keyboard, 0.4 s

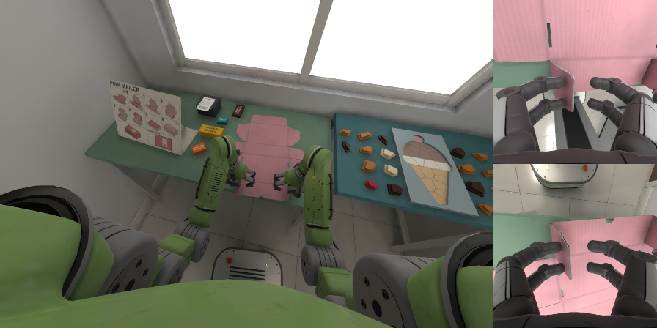R 167 703 316, -25 97 3, -96 -25 14, 34, tips 18 -25 129, 18 25 130, -18 25 130, -18 -23 128. L -16 704 343, 25 97 -4, 96 -26 -14, 33, tips 18 28 131, 18 -21 129, -18 -21 129, -18 28 131. Base. Head 6 58. Camera 1559, 0 85 53, 100 0 0

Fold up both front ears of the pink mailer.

R> a28 f36 w5 j1 z6 thumb 0 -1 0 index 0 2 1 middle 0 2 1 ring 0 -3 1 L> d28 f36 s3 l1 z8 index 0 -4 1 middle 0 -5 2
